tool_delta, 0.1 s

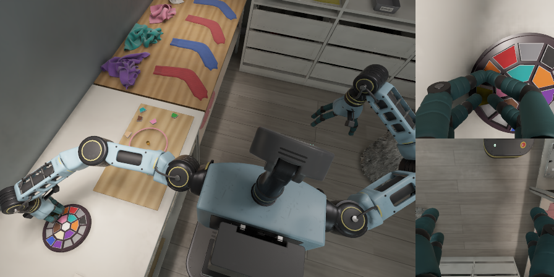R 465 700 475, 0 100 0, -96 0 28, 112, tips 19 -66 131, 19 66 131, -19 66 131, -19 -66 131. L -577 967 225, 7 99 8, 77 0 -64, 0, tips 19 6 128, 19 -4 128, -19 -11 130, -19 12 130. Base. Camera 1791, 2 86 50, 100 -2 0

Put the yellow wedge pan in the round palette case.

R500500500 L500499502500500500500t500483490i500525483m500532479r500467479 B500500500
